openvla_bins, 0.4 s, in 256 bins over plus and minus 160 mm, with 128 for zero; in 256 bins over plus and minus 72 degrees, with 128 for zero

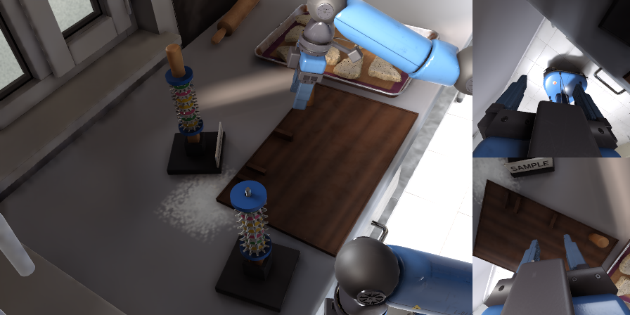R 141 -140 1057, -15 70 70, 0 -70 71, 50. L 179 288 723, 10 69 72, 14 -73 67, 94. Base. Camera 818, -10 -69 -72

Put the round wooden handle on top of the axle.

148 97 192 130 143 122 136 128 128 128 128 128 128 255 128 128 128
